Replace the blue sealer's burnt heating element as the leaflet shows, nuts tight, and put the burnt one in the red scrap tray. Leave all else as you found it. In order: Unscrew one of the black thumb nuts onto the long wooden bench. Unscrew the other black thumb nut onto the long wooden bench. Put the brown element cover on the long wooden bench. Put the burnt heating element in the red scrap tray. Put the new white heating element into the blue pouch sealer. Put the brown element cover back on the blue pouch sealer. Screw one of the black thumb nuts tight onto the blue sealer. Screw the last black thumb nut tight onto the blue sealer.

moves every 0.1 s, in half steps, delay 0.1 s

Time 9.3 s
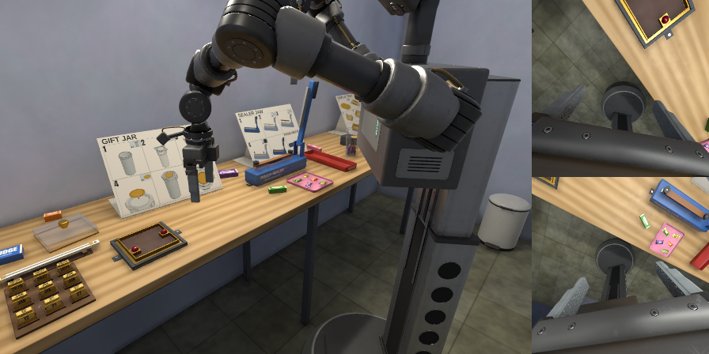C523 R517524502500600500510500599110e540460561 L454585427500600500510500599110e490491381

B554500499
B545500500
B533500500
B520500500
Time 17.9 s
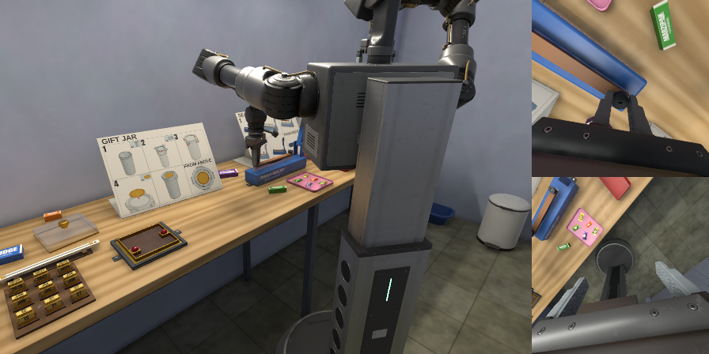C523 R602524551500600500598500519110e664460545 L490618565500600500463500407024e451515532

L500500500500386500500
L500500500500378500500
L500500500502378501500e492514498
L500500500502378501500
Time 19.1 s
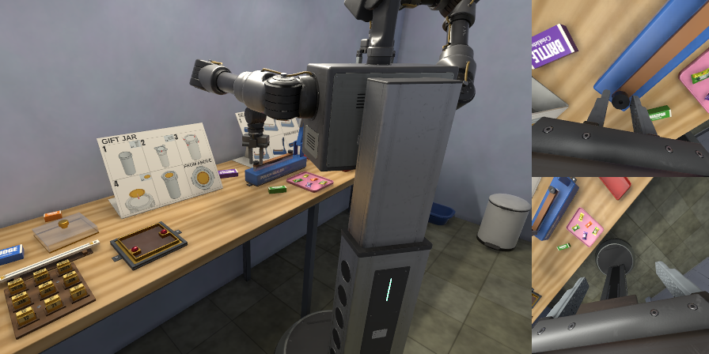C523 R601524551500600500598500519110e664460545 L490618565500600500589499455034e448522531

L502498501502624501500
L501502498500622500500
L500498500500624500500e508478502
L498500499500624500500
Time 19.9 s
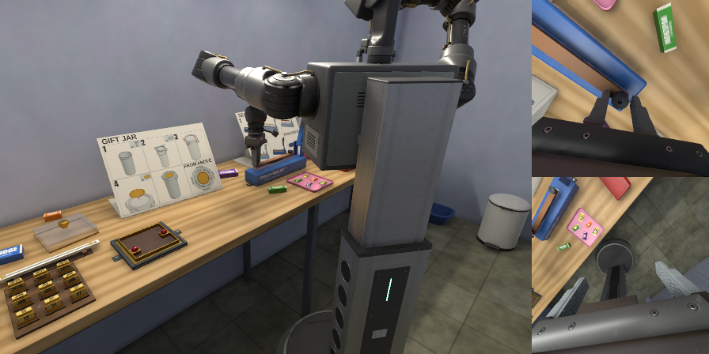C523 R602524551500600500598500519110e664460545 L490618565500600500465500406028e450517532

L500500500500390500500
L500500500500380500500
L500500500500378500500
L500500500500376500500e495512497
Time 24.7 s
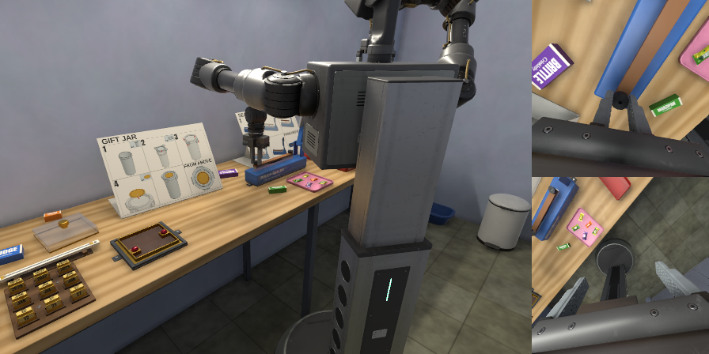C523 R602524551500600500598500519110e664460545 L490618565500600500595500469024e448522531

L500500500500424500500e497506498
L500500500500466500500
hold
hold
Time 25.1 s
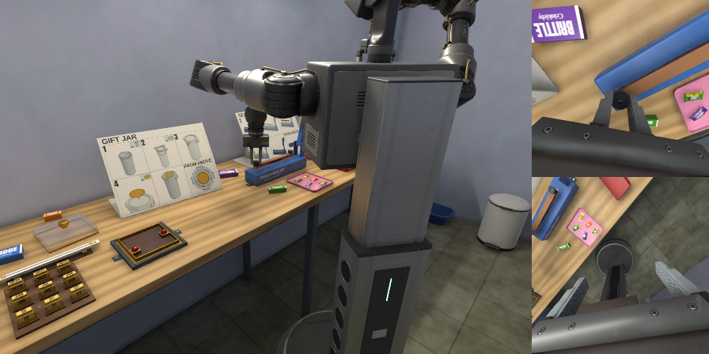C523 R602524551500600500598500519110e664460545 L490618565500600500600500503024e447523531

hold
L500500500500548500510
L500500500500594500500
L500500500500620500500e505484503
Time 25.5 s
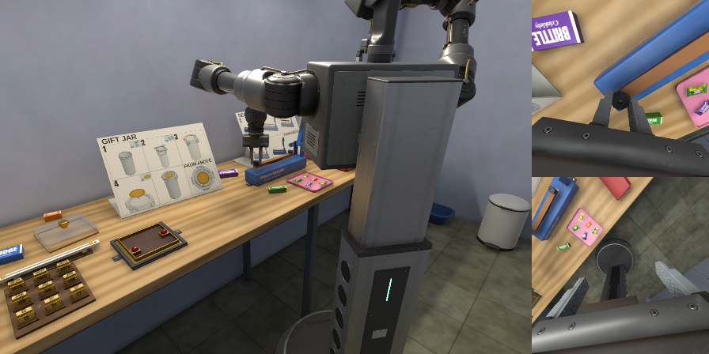C523 R602524551500600500598500519110e664460545 L490618565500600500597500474034e448523531

L500500500500622500500
L501498498500622500500
L501498498500622500500e507482504
L500498500500622500500
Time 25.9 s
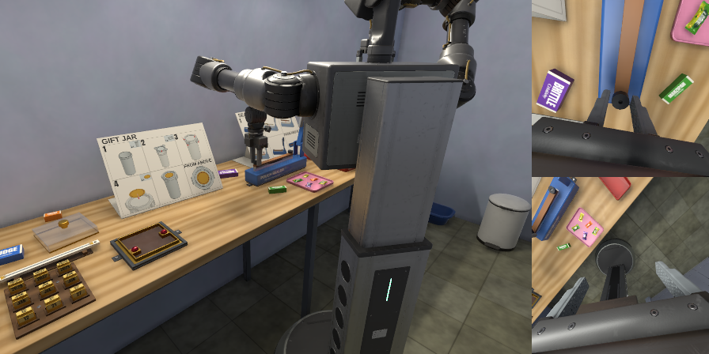C523 R602524551500600500598500519110e664460545 L490618565500600500546500411034e449519531

L500500500500624500500
L500500500500624500500e507484504
L500500500500608500466
L500498500500528500500
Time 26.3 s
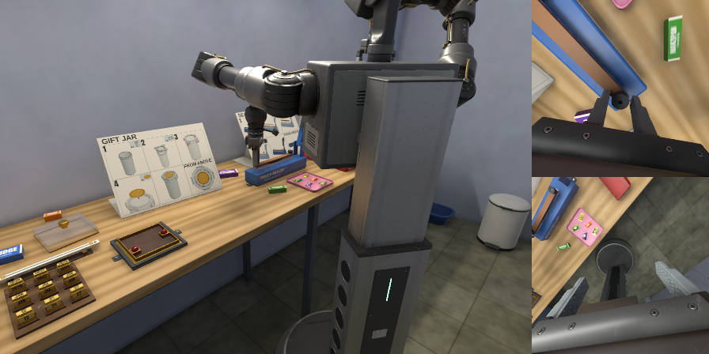C523 R602524551500600500598500519110e664459546 L490618565500600500467500406034e450516532

L500500500500444500500e497506498
L500500500500390500500
L500500500500380500500
L500500500502376501500e493514496
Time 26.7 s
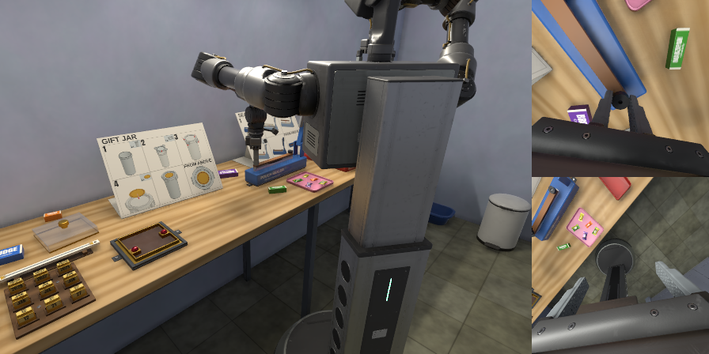C523 R602524551500600500598500519110e665459546 L490618565500600500520500402026e449519532

L500500500500376500500
L500500500500376500500
L500500500500376500500e493514496
L500500500500378500500
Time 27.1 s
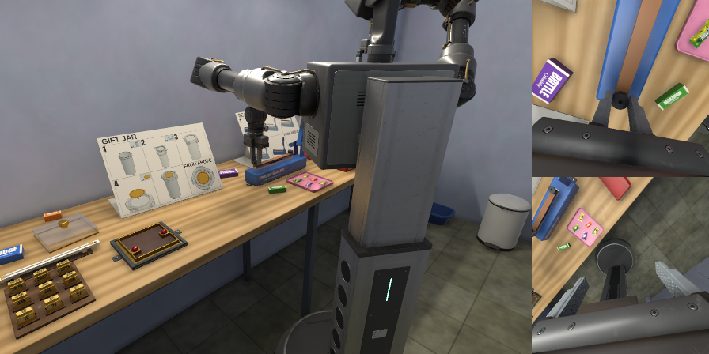C523 R602524551500600500598500519110e664460545 L490618565500600500587500450026e448522531

L500500500500394500510
L500500500500470500508
L500500500500556500500e505488503
L500500500500608500500
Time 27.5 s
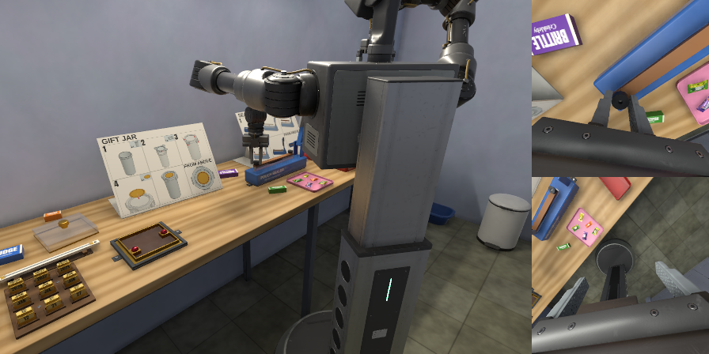C523 R601524551500600500598500519110e664460545 L490618565500600500597500475034e448522531

L500498500500624500500
L501498498500624500500
L500500500500624500500e507482504
L500500500500622500500
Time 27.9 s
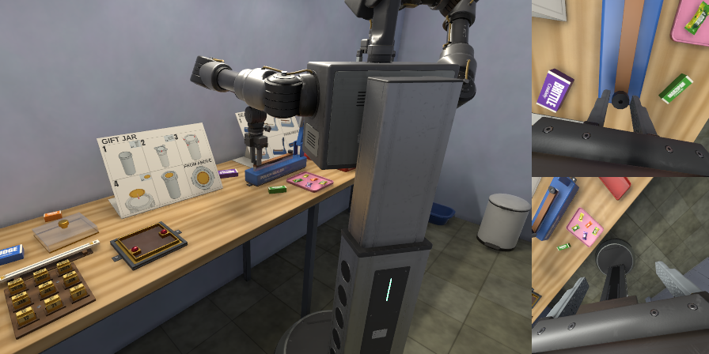C523 R602524551500600500598500519110e664460545 L490618565500600500546500411034e449519531

L500500500502624501500
L501498498500624500500e507484504
L501500498500608500466
L500500500500530500500
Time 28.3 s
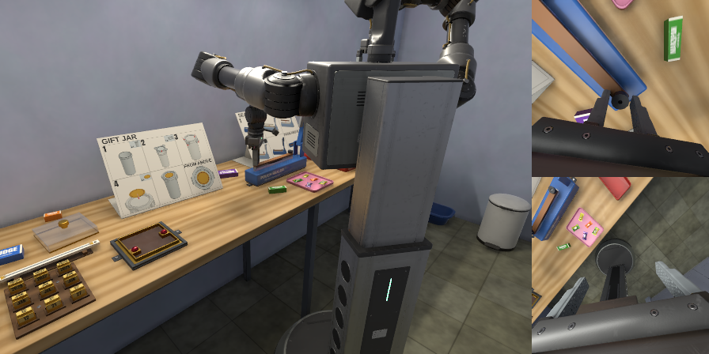C523 R602524551500600500598500519110e664459546 L490618565500600500467500406034e450516532

L500500500500444500500e497506498
L500500500500390500500
L498500499500378500500
L498500499500376500500e495512497
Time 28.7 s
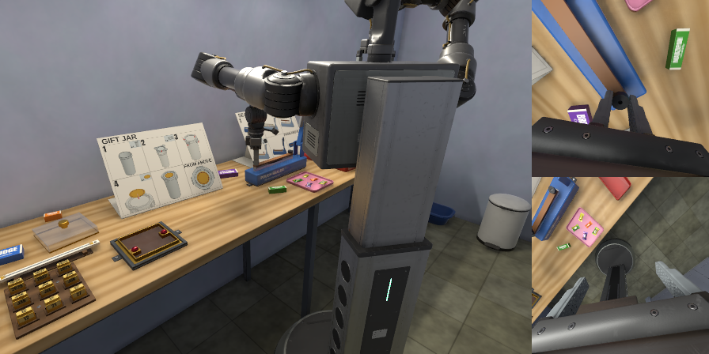C523 R602524551500600500598500519110e665460545 L490618565500600500521500402025e449519532

L498500499500378500500
L498500499500376500500
L498500499500376500500
L498500499500376500500e495510497
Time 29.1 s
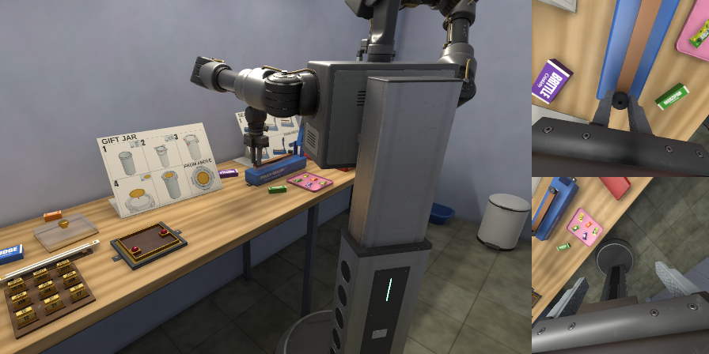C523 R602524551500600500598500519110e665460545 L490618565500600500586500450025e448522531

L500500500500392500510
L500500500500470500509
L501500498500556500500
L500500500500608500500
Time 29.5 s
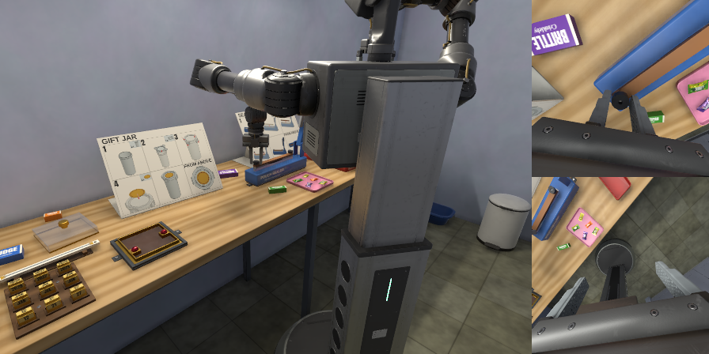C523 R602524551500600500598500519110e664459546 L490618565500600500596500473034e448522531

L500500500500620500500e507482504
L500500500500624500500
L503498499500624500500
L502498501500626500500
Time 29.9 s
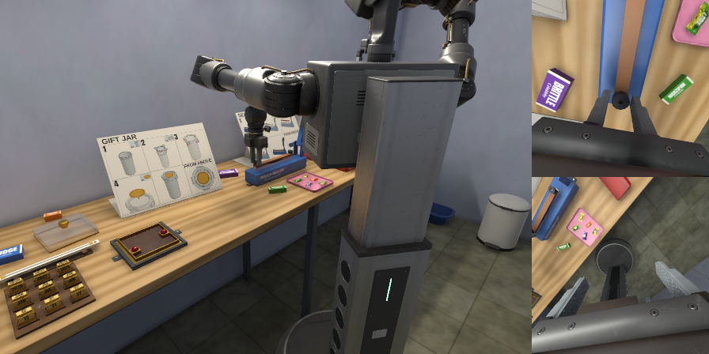C523 R602524551500600500598500519110e665459546 L490618565500600500546500411034e449519531

L500500500500624500500e509482505
L500500500500622500500
L500500500500608500466
L501500498500530500500
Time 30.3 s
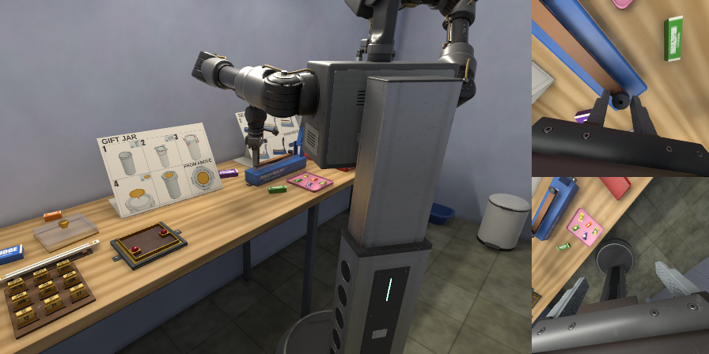C523 R602524551500600500598500519110e664459546 L490618565500600500467500406034e450516532

L498498499500442500500e498502496
L498500499502390501500
L498500499502378501500
L500500500500376500500
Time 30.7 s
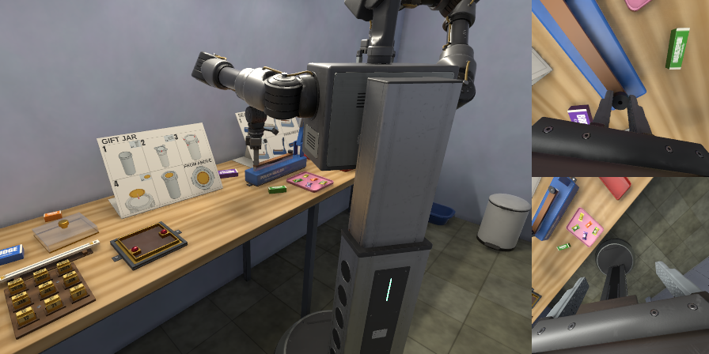C523 R602524551500600500598500519110e664460545 L490618565500600500520500402024e449518532

L500500500500376500500e492514498
L500500500500376500500
L498500499500378500500
L498500499500376500500e494512494
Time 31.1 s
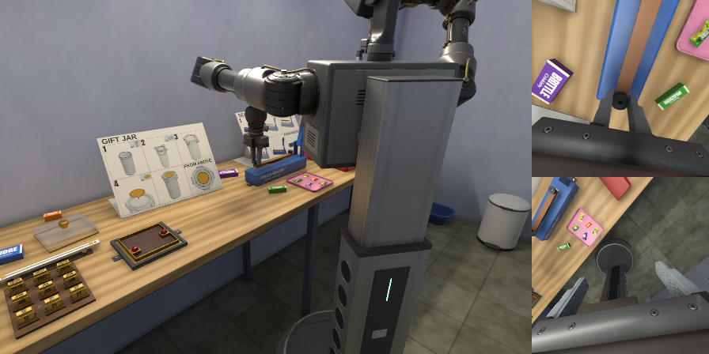C523 R602524551500600500598500519110e665459546 L490618565500600500587500450024e448522531

L498500499500392500510
L500500500500470500500
L501500498500556500500
L501500498500610500500e505484503
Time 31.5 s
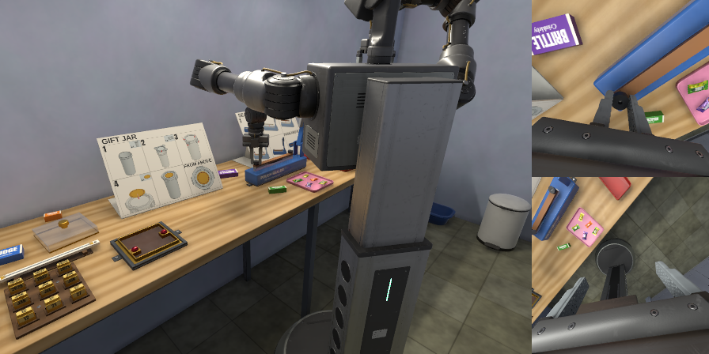C523 R601524551500600500598500519110e664460545 L490618565500600500597500474034e448523531

L500500500500622500500
L502498501500624500500
L500500500500622500500e505482503
L500500500500624500500
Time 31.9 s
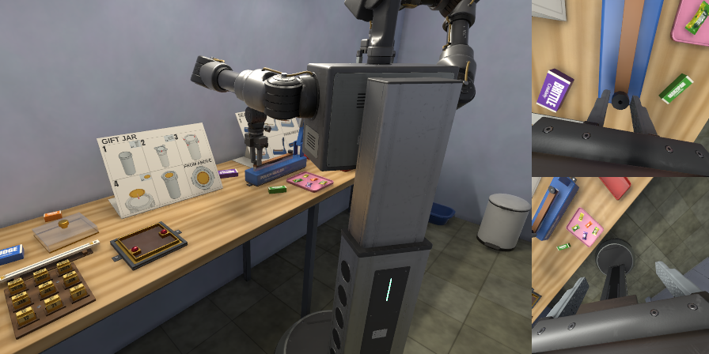C523 R602524551500600500598500519110e664460545 L490618565500600500546500411034e449519531

L500500500500624500500
L500500500500624500500
L500498500500608500466e505486503
L500498500500530500500
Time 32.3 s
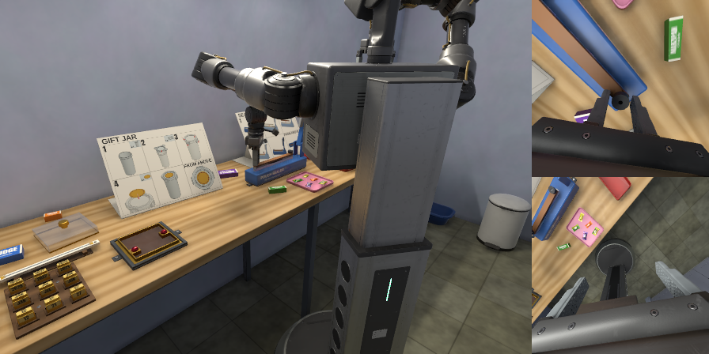C523 R602524551500600500598500519110e664460545 L490618565500600500467500406034e450517532

L502498501500444500500e498500499
L500500500501390498500
L500500500503378499500
L500500500500374500500e493514496
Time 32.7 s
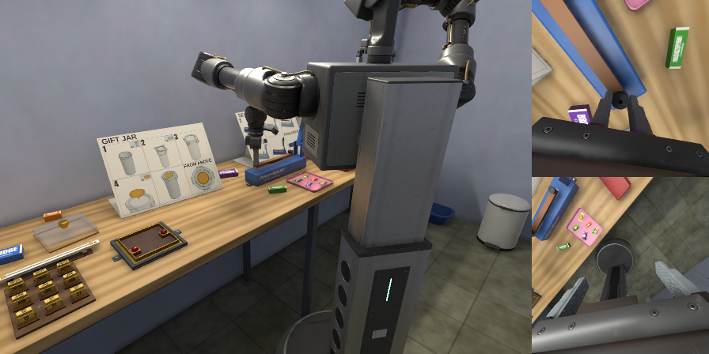C523 R602524551500600500598500519110e664460545 L490618565500600500520500402025e449518531

L500500500500376500500
L500502500500378500500
L500502500500378500500
L500502500500378500500e495516497
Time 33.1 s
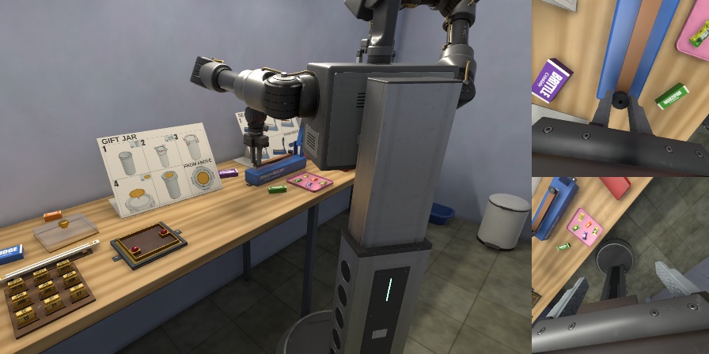C523 R602524551500600500598500519110e664460545 L490618565500600500587500450025e448522531

L500502500500384500500
L500502500500422500500
L500502500500466500500
hold
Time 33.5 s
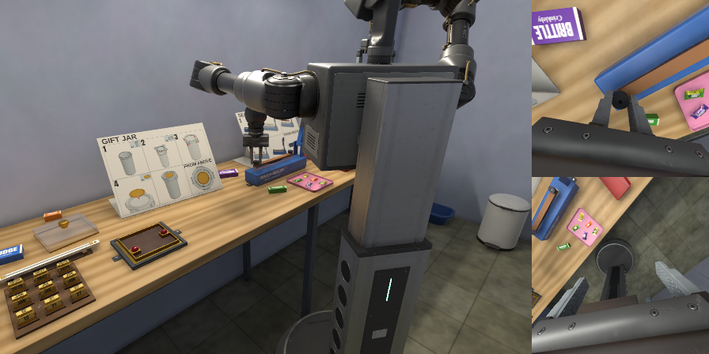C523 R602524551500600500598500519110e664460545 L490618565500600500600500503025e447524530

hold
L500502500500548500510e503490502
L500502500500594500509
L500502500500620500500
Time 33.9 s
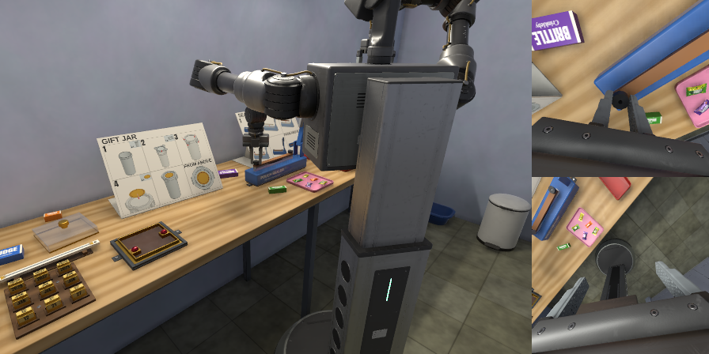C523 R602524551500600500598500519110e664460545 L490618565500600500596500474031e448522531

L500500500500622500500e507484504
L500498500500624500500
L500498500502622501500
L500500500500622500500e507480504
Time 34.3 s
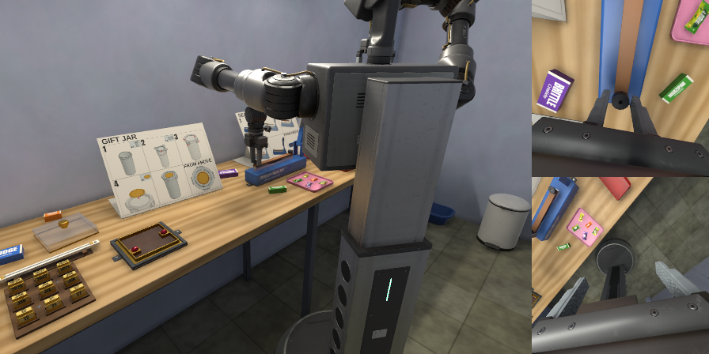C523 R602524551500600500598500519110e664460545 L490618565500600500545500411034e449520531

L500500500500622500500
L500498500500624500500
L500500500500608500466
L500498500500530500500
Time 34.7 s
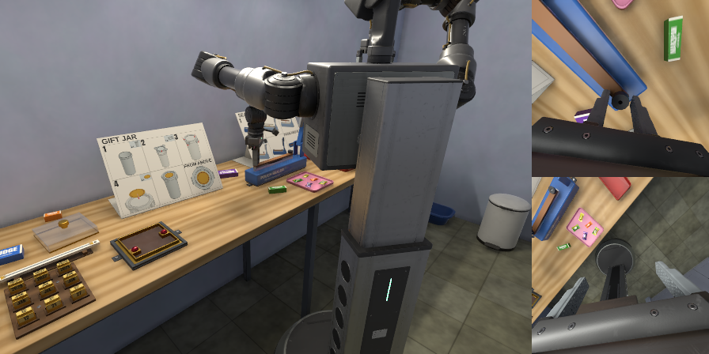C523 R602524551500600500598500519110e664460545 L490618565500600500467500406034e450516532

L500500500500444500500e498502499
L500500500500390500500
L500500500500378500500
L500500500500376500500
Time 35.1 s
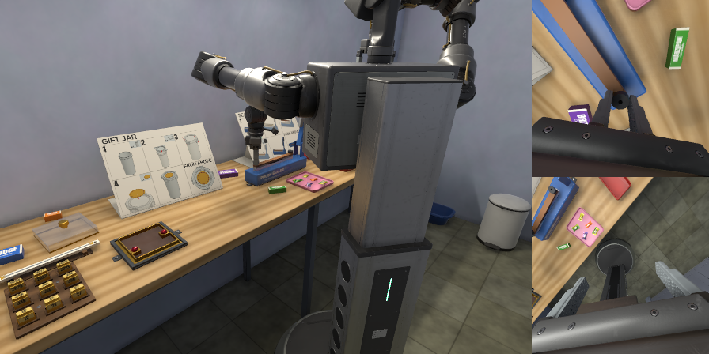C523 R602524551500600500598500519110e664460545 L490618565500600500520500402026e449518532

L500500500500376500500e495512497
L500500500500374500500
L500500500500376500500
L500500500500378500500
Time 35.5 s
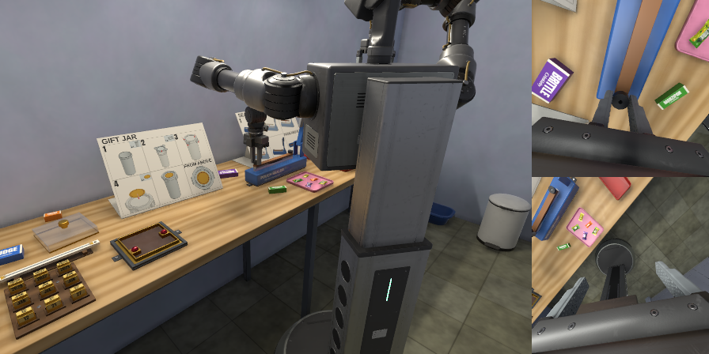C523 R602524551500600500598500519110e664460545 L490618565500600500587500450026e448521531

L500500500500392500510e500514500
L500500500500470500508
L500500500500556500500
L500500500500608500500e505482503
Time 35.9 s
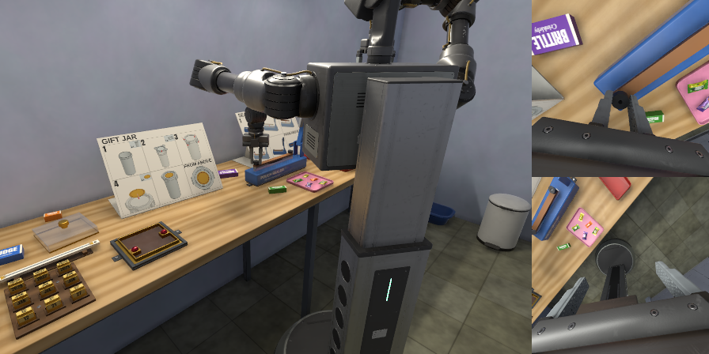C523 R602524551500600500598500519110e664460545 L490618565500600500596500473026e448523530

L500500500500622500500
L500500500500624500500
L501500498500624500500
L500500500500622500500e507480504
